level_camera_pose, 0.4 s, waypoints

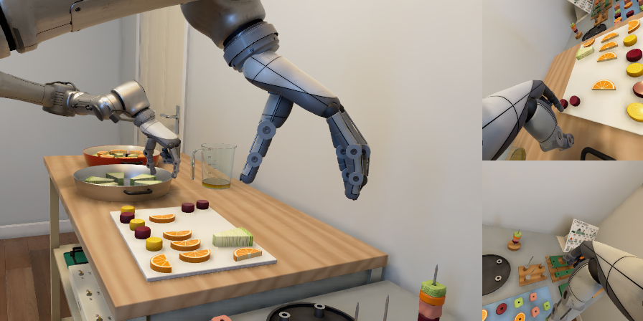R 77 113 505, 0 100 0, 96 0 -27, 104, tips 9 -10 133, 25 112 135, 7 113 135, -11 113 131. L -202 277 1207, 3 99 12, -95 -1 30, 32, tips 13 -17 134, 16 -84 135, 7 -47 80, -11 -44 71. Base. Camera 385, 1 19 98, 100 -7 0
R519528376500600500596500473104t500500500i500500500m500500500r500500500 L449569552503599512405499530032t500500500i500500500m500500500r500500500 B500500500

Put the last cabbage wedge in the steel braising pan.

L473569523511598515421500561032i500501500
